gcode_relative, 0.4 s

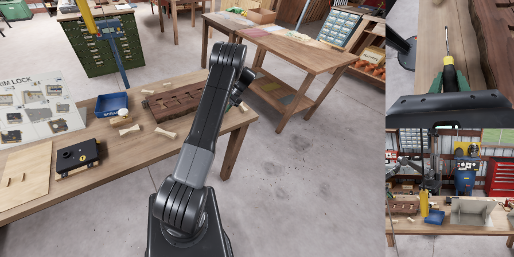R 582 -262 33, -18 54 -82, 95 32 1, 32. Base. Camera -89 -12 663, 66 -9 -74, -13 -99 0

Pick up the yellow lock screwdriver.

G91 G1 X-6.7 Y23.9 Z64.1 A-0.8 B-4.0 C2.3 S22.9
